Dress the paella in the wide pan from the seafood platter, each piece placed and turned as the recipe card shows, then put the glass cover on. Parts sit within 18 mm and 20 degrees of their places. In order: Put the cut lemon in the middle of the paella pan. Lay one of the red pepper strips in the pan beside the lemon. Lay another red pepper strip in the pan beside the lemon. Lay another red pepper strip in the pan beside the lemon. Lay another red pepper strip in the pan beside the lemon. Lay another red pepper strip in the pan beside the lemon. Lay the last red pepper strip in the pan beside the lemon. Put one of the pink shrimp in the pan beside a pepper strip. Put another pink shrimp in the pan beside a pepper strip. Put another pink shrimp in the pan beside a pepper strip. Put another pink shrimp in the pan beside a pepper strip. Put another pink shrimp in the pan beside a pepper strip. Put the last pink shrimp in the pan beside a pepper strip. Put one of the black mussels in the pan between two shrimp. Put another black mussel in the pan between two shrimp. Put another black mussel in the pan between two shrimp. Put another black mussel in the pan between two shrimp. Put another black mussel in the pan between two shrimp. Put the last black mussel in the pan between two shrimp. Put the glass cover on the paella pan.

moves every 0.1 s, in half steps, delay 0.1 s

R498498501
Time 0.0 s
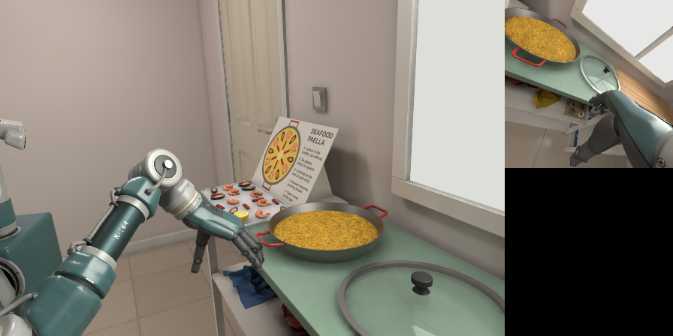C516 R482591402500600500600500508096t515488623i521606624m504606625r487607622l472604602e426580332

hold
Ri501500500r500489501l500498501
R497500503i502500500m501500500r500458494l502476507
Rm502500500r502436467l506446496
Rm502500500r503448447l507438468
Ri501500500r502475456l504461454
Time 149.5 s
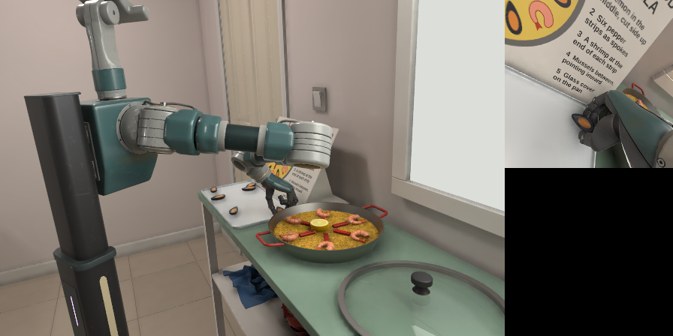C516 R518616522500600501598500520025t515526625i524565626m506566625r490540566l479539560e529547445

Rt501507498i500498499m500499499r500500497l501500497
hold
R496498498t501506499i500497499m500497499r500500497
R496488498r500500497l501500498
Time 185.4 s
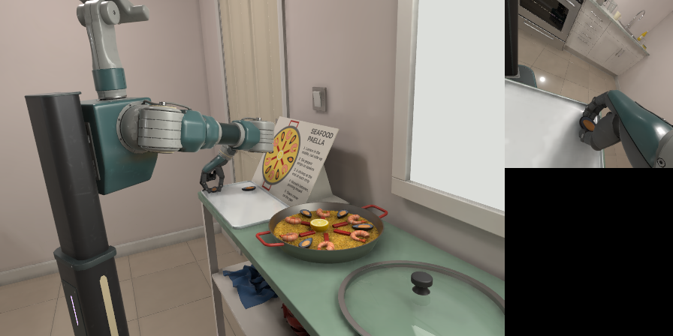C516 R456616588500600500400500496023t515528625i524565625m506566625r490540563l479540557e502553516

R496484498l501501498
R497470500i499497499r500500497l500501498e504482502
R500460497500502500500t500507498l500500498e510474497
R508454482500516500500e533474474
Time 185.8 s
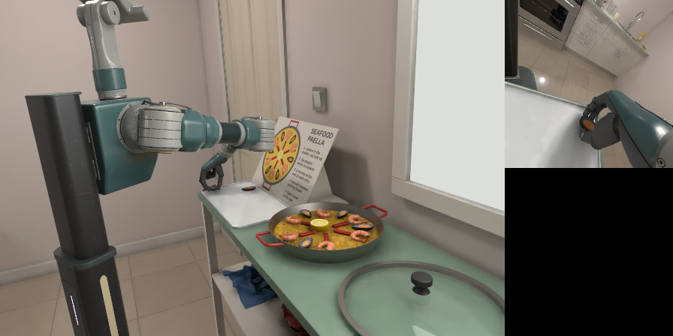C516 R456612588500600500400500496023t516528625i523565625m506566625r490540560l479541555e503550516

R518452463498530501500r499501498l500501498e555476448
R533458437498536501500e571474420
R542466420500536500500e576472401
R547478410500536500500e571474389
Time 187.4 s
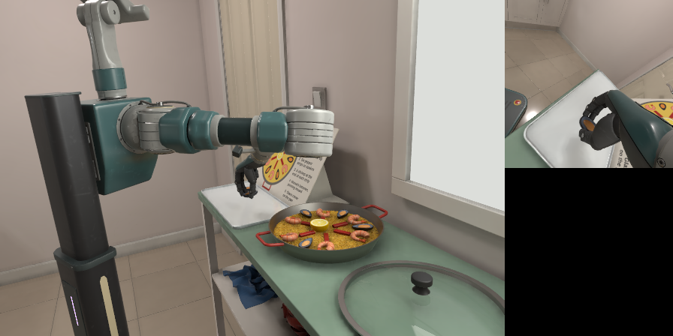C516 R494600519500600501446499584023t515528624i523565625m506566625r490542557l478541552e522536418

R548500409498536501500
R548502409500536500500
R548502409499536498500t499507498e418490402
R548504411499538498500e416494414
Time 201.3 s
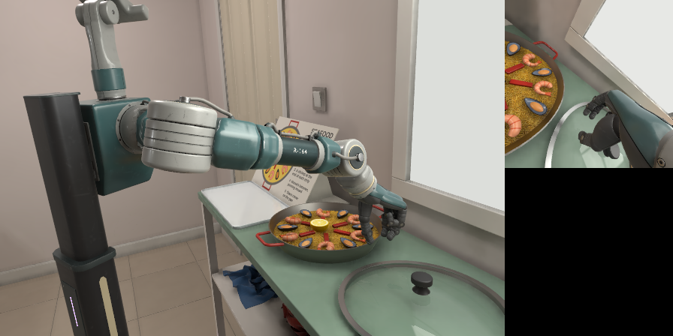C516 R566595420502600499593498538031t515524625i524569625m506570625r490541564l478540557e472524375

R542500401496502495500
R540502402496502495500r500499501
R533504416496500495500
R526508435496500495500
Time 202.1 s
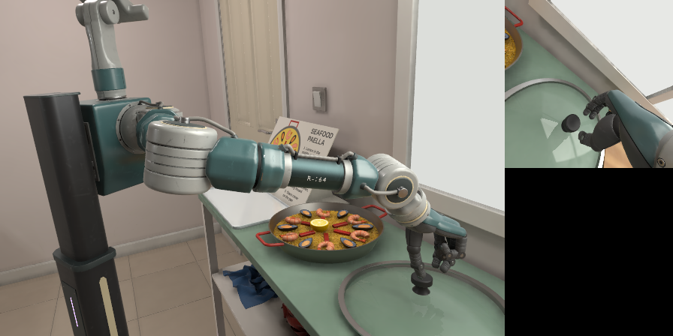C516 R576596395506600496593495537031t515524625i524569625m506570625r490540566l479539560e472530374

R500500503
hold
R498502504t500495500i500505500m500504500
R493506511t500490500i500510500m500509500
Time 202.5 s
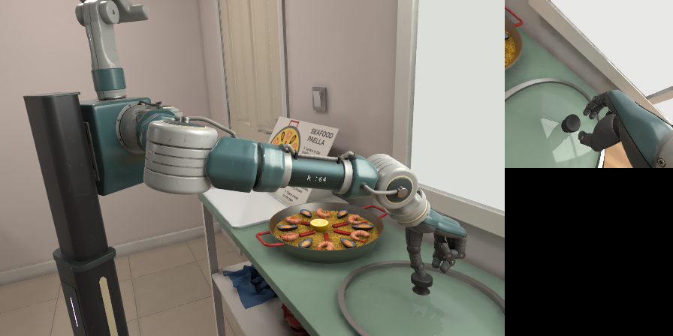C516 R576597395506600496593495537032t515523625i524570625m506571625r490540566l479539560e472530374

R492510515
R492510515
R492510515
R492512515
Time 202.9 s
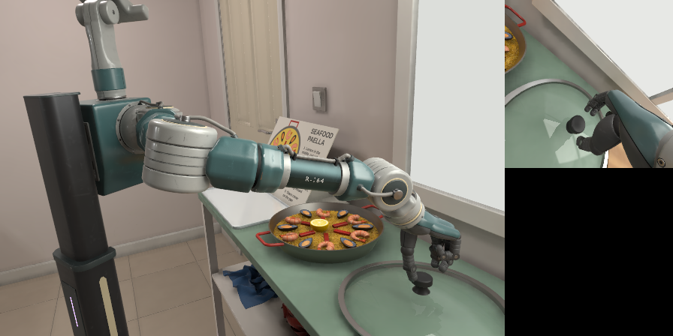C516 R575599397506600496593495537050t515514625i524579625m506579626r490540566l479539560e472530374

R493516511
R495524507
R498528504
R500528503
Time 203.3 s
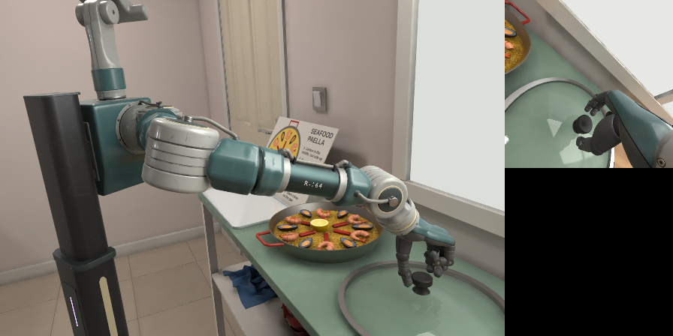C516 R574604398506600496593495537050t515514625i524579625m506579626r490540566l479539560e473530375

R498522504
hold
hold
hold
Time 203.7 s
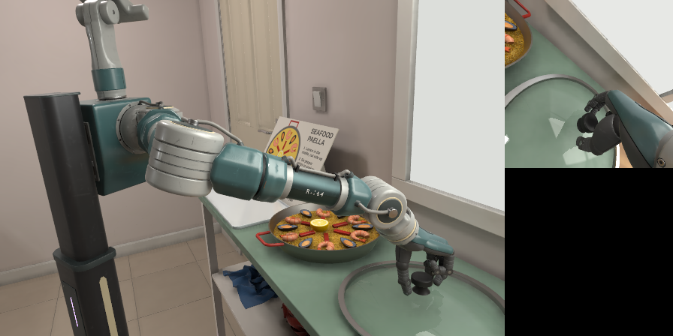C516 R574607399506600496593495537050t515514625i524579625m506579626r490540566l479539560e473531375

hold
hold
R500498503
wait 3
R498500504t500508500i500494500m500494500
Rt500514500i500489500m500488500
Rt500514500i500488500m500488500
Rt500505499i500494500m500495499
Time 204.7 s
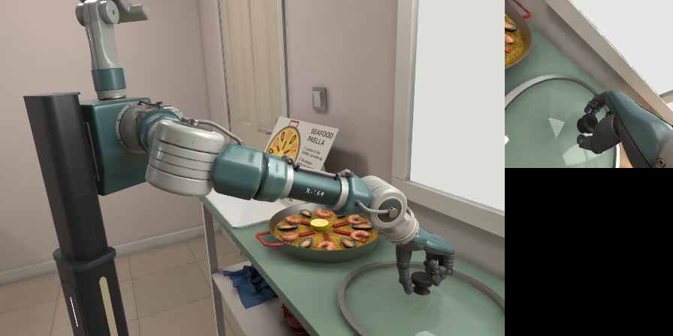C516 R574607399506600496593495537033t515523625i524572625m506571626r490540566l479539560e474531375

Rt501509497i499497499m500497498r500500499l500500499
R500498503t502521493i499493497m499492496r500500497l501500497
Rt503532488i498487496m499486494
Rt503531488i498486496m499485494r500500497
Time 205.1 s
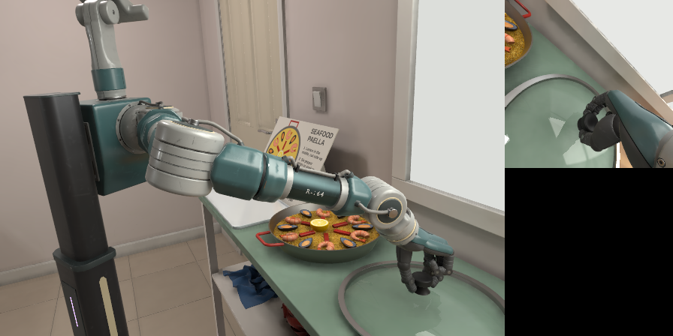C516 R574607399506600496593496537023t515529623i524567624m506567624r490540564l479539558e474531375

R500488503i498484495m500485494r500500497l501501497
R498478504i498483495m500484494
R497464503r500500497
R497450503i497484495r500501497l500500498
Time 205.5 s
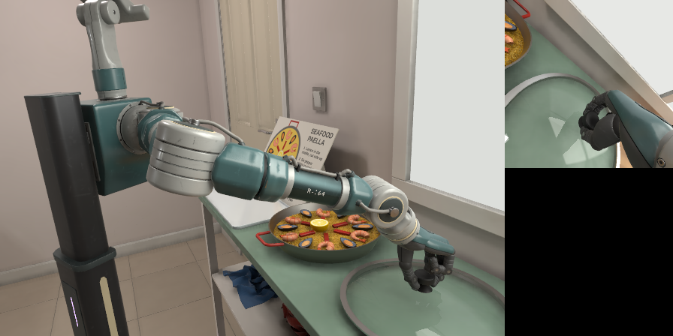C516 R575605399506600496593496537019t515532623i524566624m506566624r490540561l479540555e473530375

R497430503t502525490i497486496m499486494l500500498
R498418504t502523491i498487496m499487495r500501497l500500498
R493424516t502522492i498488496m500488495l500501498e490488498
R484444540t502521493i499488497m500488496r500501498
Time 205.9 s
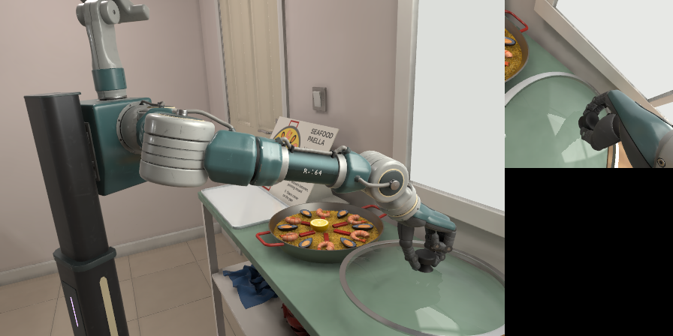C516 R575591399507600496593495537020t515532623i524566624m505566624r490541557l479540552e470526374

R472466566t502520493m500489496
R464482587i498489497r500502499l500501499
R458490599t502519493i498490497m500490496
R458494605t501518494e512488505
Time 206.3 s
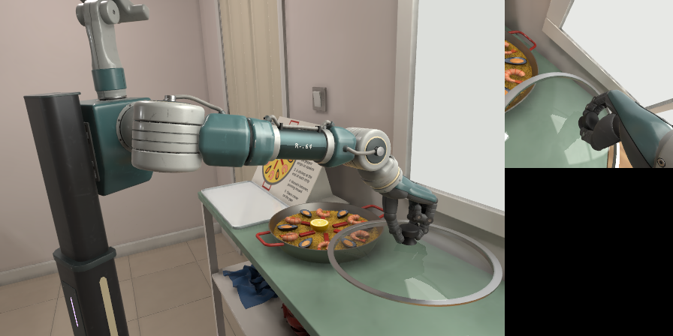C516 R569586413507600496593495537020t515531623i524566625m506566625r490542556l478541551e469520374

R458496605e518500506
R458496605t501519494e525506508
R457496603e533508511
R457494603e541514515
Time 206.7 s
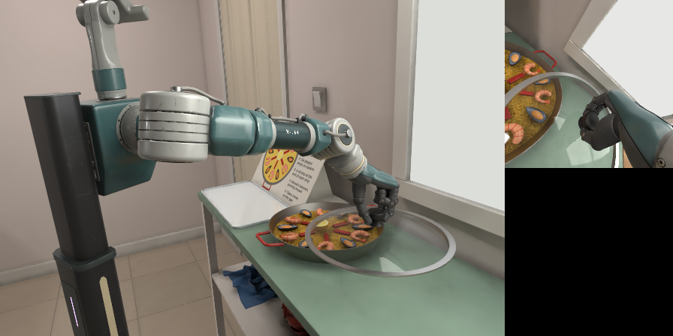C516 R560586435507600496593495537020t514531623i524566624m506566625r490543556l478542551e473521376

R457494603
R457496603
R455498602
R457498600
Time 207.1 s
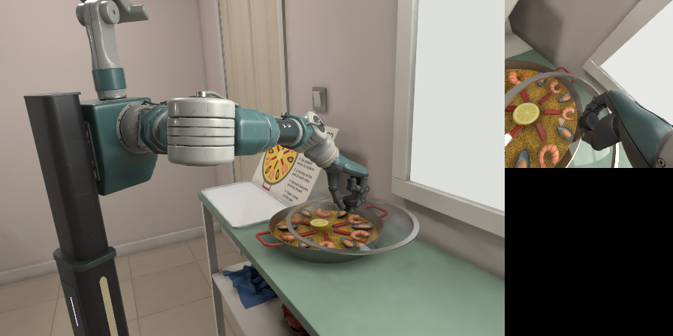C516 R552586457507600496593495537020t514530623i524565624m506566624r490543556l478542551e485524380

R460502592498500501500
R467508575
R476510549
R489504520
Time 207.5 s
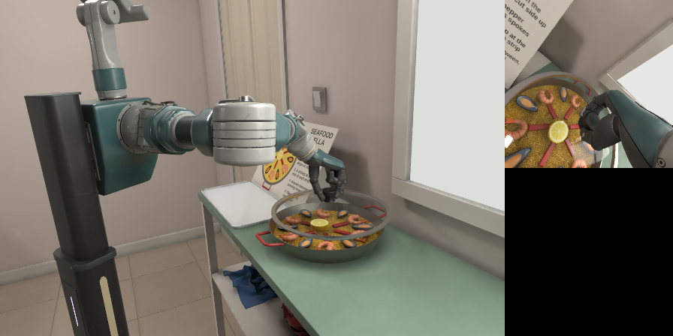C516 R545588475506600495593496537020t514530623i524565624m506566624r490543556l478542551e498527389

hold
R496494498
hold
R496500501
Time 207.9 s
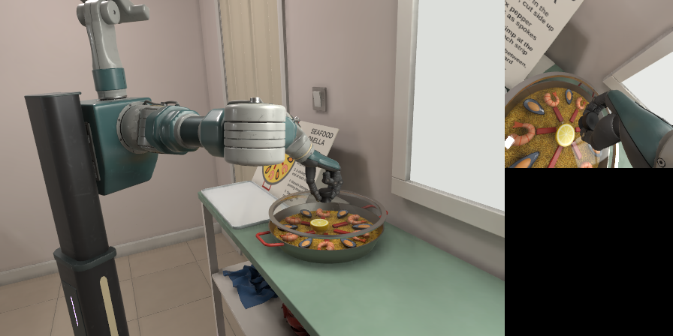C516 R544588476506600496593496537020t514530623i524565624m506566624r490543556l478542551e499527389

R494512500
R493522498
R493524498e500504500
R494520500e500510500
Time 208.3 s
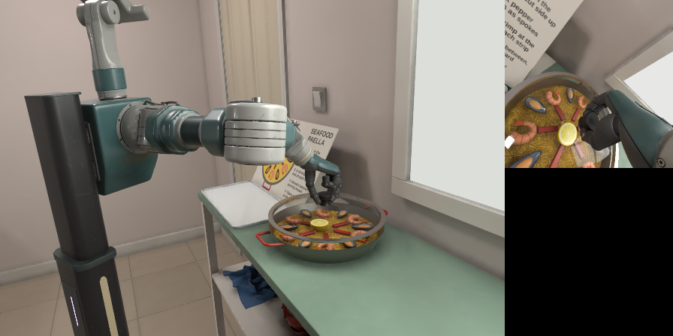C516 R543593476506600495593496537020t514530623i524565624m506566624r490543556l478542551e499527389

R497514500e500504500
R497510500
R497508500
R496506501
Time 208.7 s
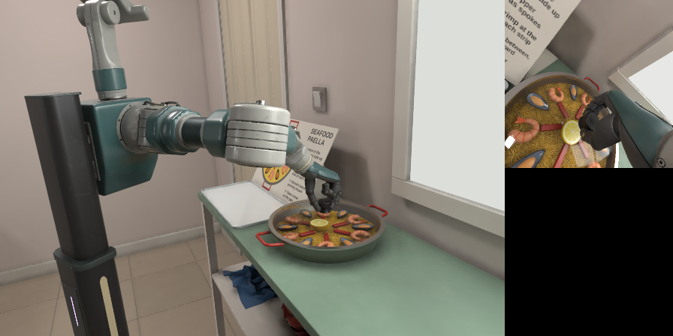C516 R543597476506600496593496537020t514530623i524565624m506566624r490543556l478542551e500528390

hold
Rt502521493i498489497m500489496
hold
hold
R497494500
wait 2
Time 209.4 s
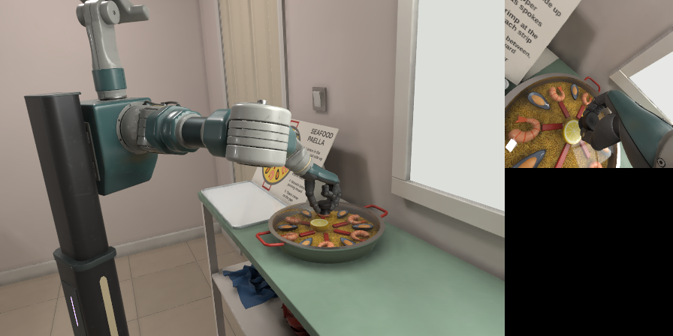C516 R543597476506600495593496537020t514531623i523565624m506566624r490543556l478542551e500528390

hold
R498500501t501513496i499493498m500493497
Rt500502500i500499500m500499500
Rt500499500i500501500m500501500
R497498500t500498500i500502500m500502500
Rt500498500i500502500m500502500
Rt500498500i500502500m500502500
Rt500491500i500508500m500508500r500498502l500499502
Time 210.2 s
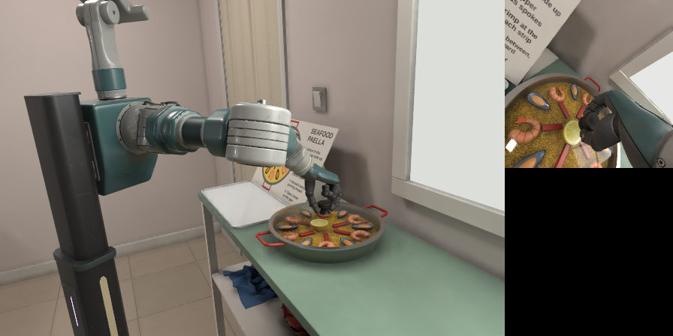C516 R544597476506600496593496537026t514528624i524568625m506568625r490543556l478542551e500528390

Rt501486500i500512500m500513500r500499504l500499503
Rt501489501i500509501m500509501r500498507l501498506
Rl500500504
Rr500500504l500500502
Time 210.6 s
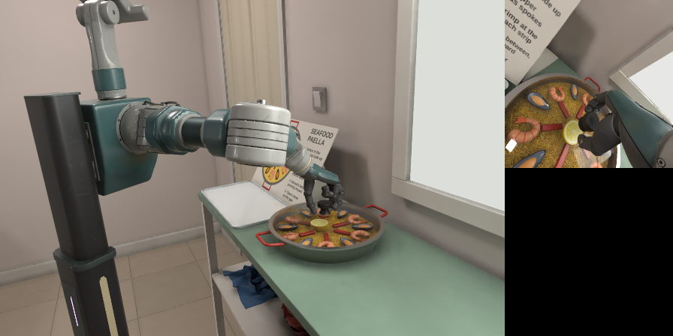C516 R543597476506600496593496537049t515515624i524579625m506580625r490541561l478540555e500528390

Rt500499500r500500502l500500502
R498496501r500500502
R501484502
R501468502r500500502l500500502
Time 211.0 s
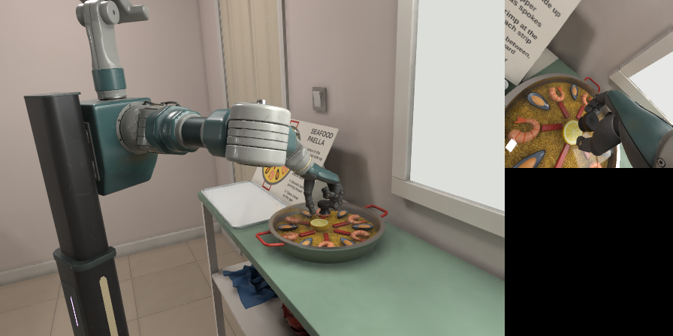C516 R544596476506600496593496537050t515514624i524579626m506579626r490541565l478540558e500528390

R500450500
R497438500r500499501
R496432501l501499501
R489428499
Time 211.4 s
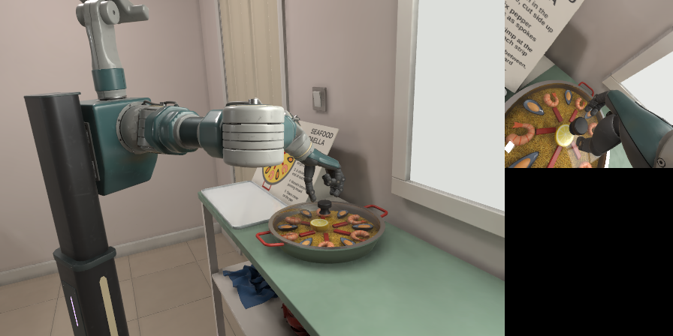C516 R544584476506600496593496537050t515514624i524579626m506579626r490540566l478540559e498527388

R478420493
R464428486
R449458480e466502476
R450484482e466504476
